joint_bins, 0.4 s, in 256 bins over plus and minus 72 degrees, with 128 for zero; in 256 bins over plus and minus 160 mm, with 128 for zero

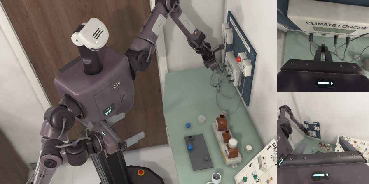R joints 30 51 17 135 -67 33 -91, 365 -99 558, 18 97 -16, 98 -18 3, 110. L joints 14 123 -87 103 1 0 -41, 197 702 143, 29 35 -89, 77 -64 1, 11. Torso joints 852. Base. Camera 964 -503 1407, -57 44 -70, 71 69 -14

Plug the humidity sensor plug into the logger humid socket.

128 128 128 128 128 128 128 255 128 125 132 122 125 131 129 0 128 128 128 128
